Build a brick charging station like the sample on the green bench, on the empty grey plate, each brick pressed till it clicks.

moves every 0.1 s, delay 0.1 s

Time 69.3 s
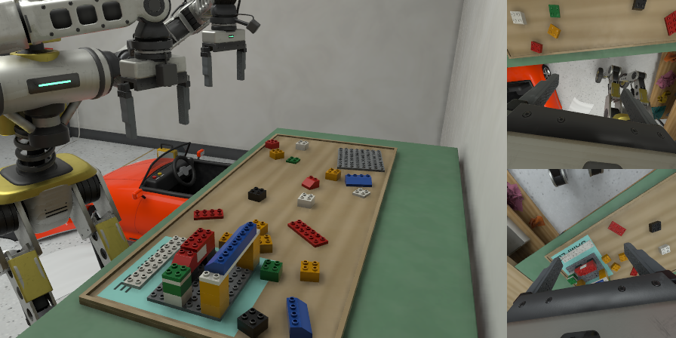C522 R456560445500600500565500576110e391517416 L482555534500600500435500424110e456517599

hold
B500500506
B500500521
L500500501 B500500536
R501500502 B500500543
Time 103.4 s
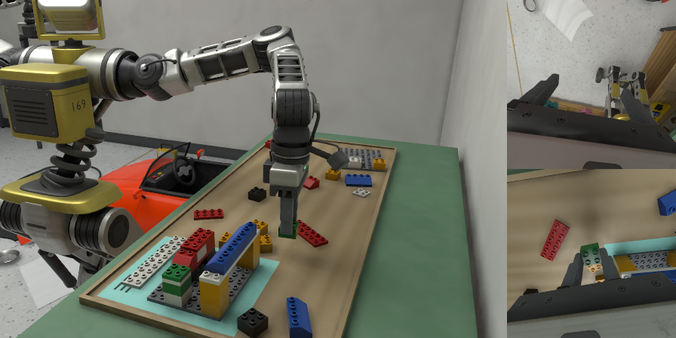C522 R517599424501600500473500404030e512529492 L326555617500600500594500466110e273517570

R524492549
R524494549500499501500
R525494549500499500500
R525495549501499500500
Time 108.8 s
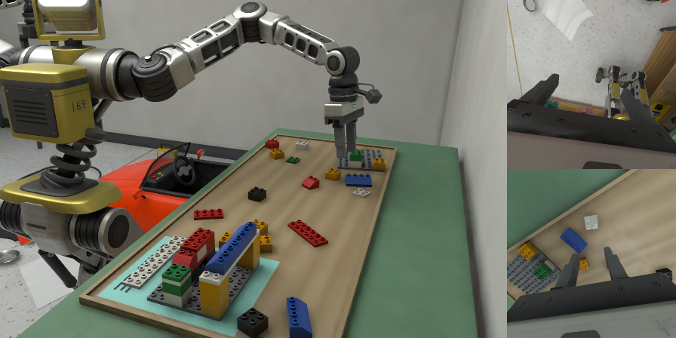C522 R554591490512599490433501426044e500518547 L326555617500600500594500466110e274517570

R477499445495521496500
R477499445495521496500
R477500445495521497500
R477500445494520497500
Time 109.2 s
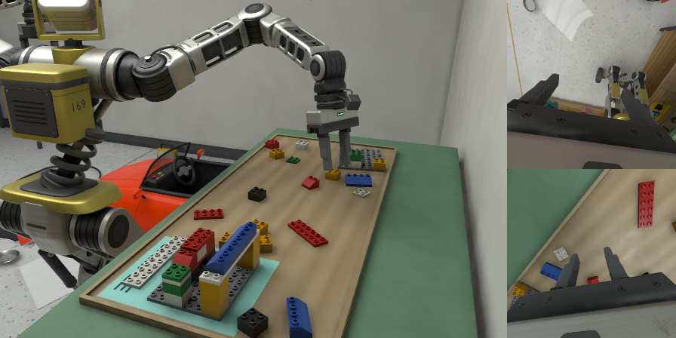C522 R545590470513597481415501447044e503518542 L326555617500600500594500466110e274517570

R476501445494520498500
R476501445494521498500
R476502446494521499500
R476502446493521499500
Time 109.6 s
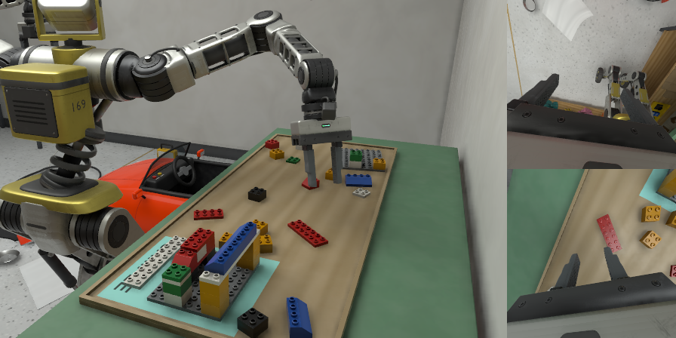C522 R535590447508595470403500475044e509522532 L326555617500600500594500466110e273517570

R476503445493521499500
R475503445494521500500
R475503446494520500500
R474504447494520500500
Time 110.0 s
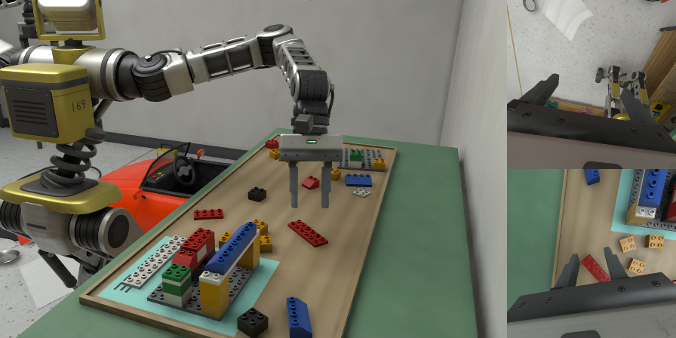C522 R524592424498592460400500506044e514529518 L326555617500600500594500466110e273517570

R474505447493521501500
R474506447493521502500
R475507447494520502500
R474508447494520502500
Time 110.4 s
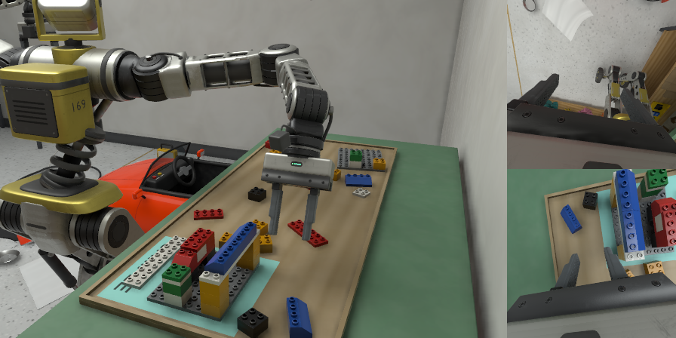C522 R512594398481587455408500539044e515541495 L326555617500600500594500466110e273517570

R474509448494520503500
R476512450495520503500
R479515457496517502500
R483517466496513502500
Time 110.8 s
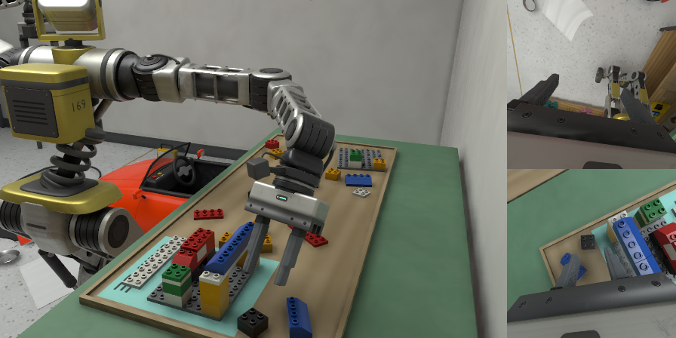C522 R502598380466583456421499561044e509548477 L326555617500600500594500466110e273517570

R491514481497508501500
R497508493
hold
hold
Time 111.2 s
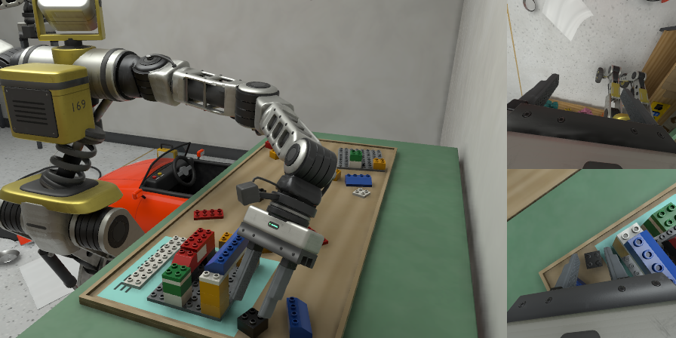C522 R498603373460581458427500569044e502553465 L326555617500600500594500466110e273517570

hold
R501510501500499500500
R502517501
R501517501
R500511500
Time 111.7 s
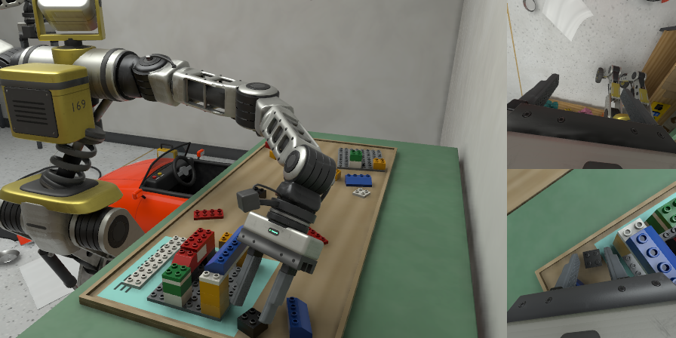C522 R499607373461581457427500568044e502554466 L326555617500600500594500466110e273517570

R500505500
R500502500
hold
hold
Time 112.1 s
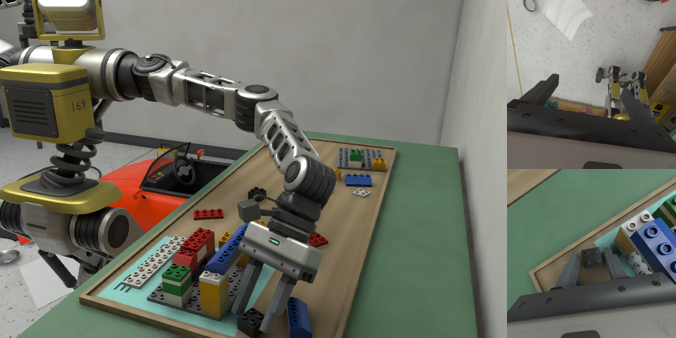C522 R499610373461581457427500568044e502555465 L326555617500600500594500466110e273517570

R500500500500500500460
R500500500500500500460
R500500500500500500460
R500500500500500500490
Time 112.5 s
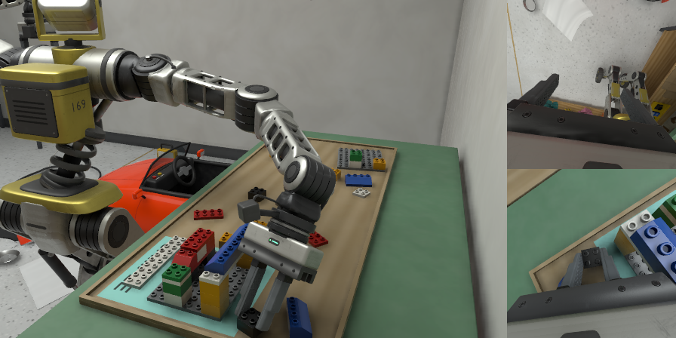C522 R499610373461581457427500568030e502555465 L326555617500600500594500466110e273517570

R500500500500500500490
R500500500500500500490
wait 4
R503486508500499500500
R507473518500497500500
R514470532500496500500
R517476543501495501500
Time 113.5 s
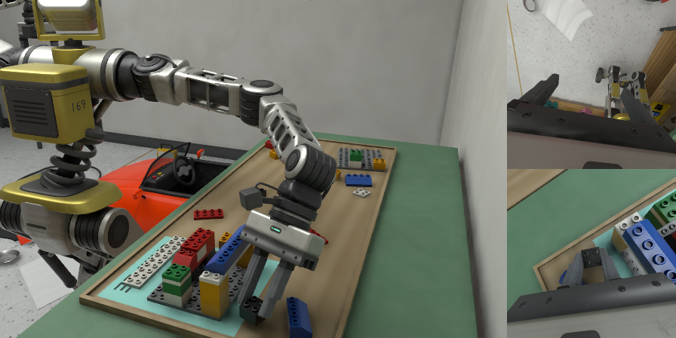C522 R500604376462581456425501566030e505552470 L326555617500600500594500466110e273517570

R519480549501495501500
R519482551500495500500
R519484551500494500500
R520486552500494501500
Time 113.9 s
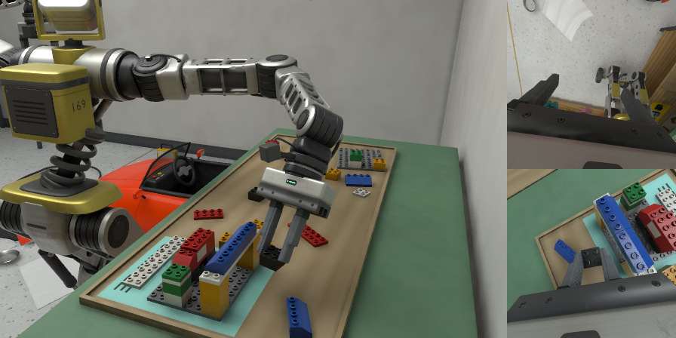C522 R509594399466581453420501560030e515539498 L326555617500600500594500466110e274517570

R520487552501494501500
R520487551501494500500
R520488551500495500500
R520488552500495500500
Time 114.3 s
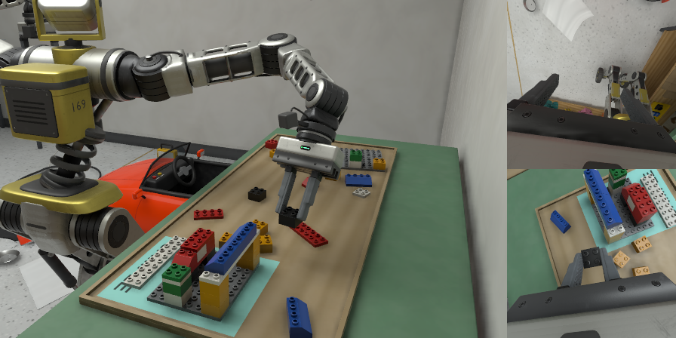C522 R518589420470582450414500552030e515532519 L326555617500600500594500466110e274517570

R521489552500494500500
R520490552501494500500
R520490552501494501500
R521491552500494500500
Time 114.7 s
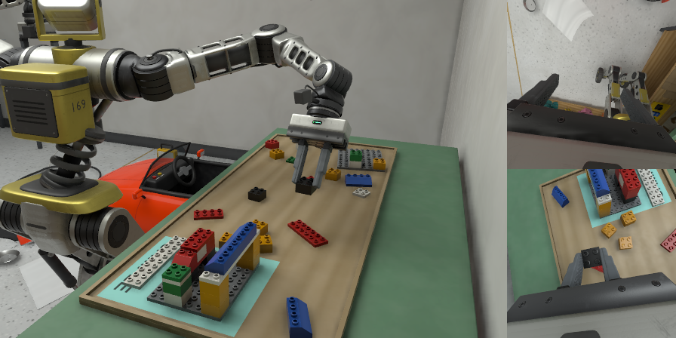C522 R525584440474581448411500545030e511530534 L326555617500600500594500466110e274517570

R521491552500494500500
R520492553500494500500
R520493553501494500500e481497527
R521493553501494500500
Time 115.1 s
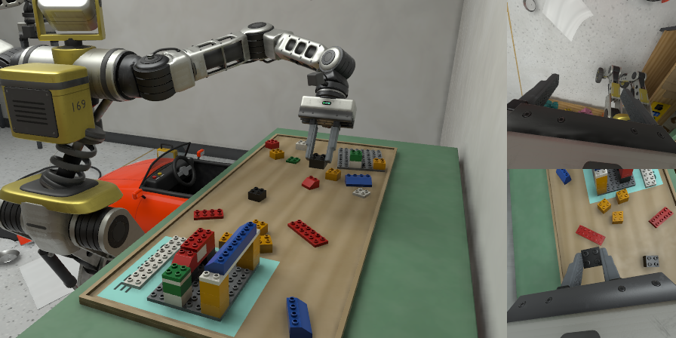C522 R534581462479581446407500537030e503530550 L326555617500600500594500466110e274517570

R521493552501494500500
R521495553500494501500
R521496553500494501500
R521497553500494500500
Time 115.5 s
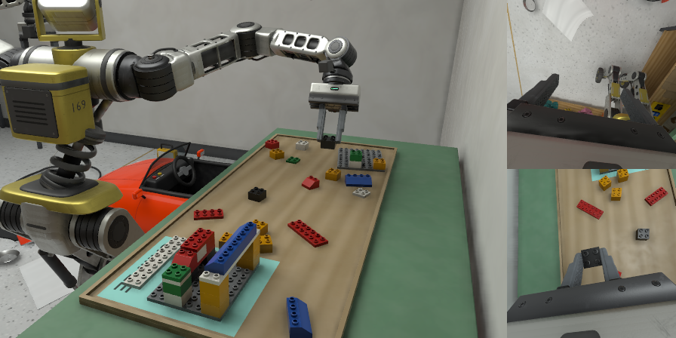C522 R543578485483581444404500528030e496530559 L326555617500600500594500466110e274517570

R520499553501494500500
R520502551501494500500e493503507
R518508544500495500500e495506505
R514512534500496500500e498508503
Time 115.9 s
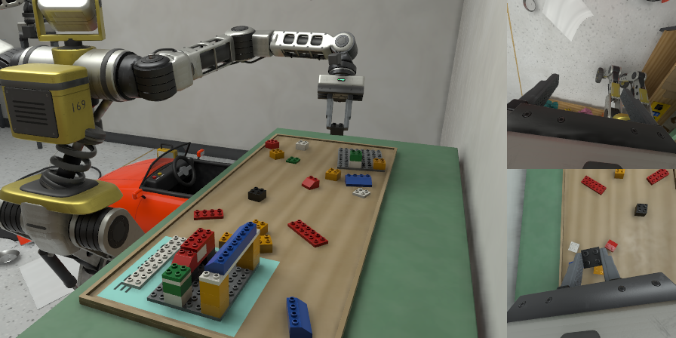C522 R553578509489581443402499519030e491534564 L326555617500600500594500466110e274517570

R507510519
hold
R500500500
hold
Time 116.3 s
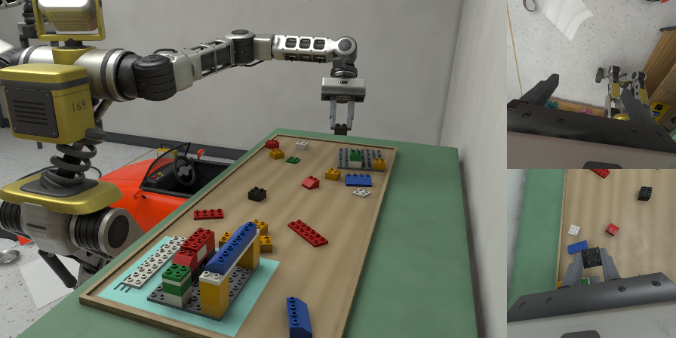C522 R556581516490581443401499516030e491535565 L326555617500600500594500466110e274517570

B501500500
B509500499
B523500496
B539500493
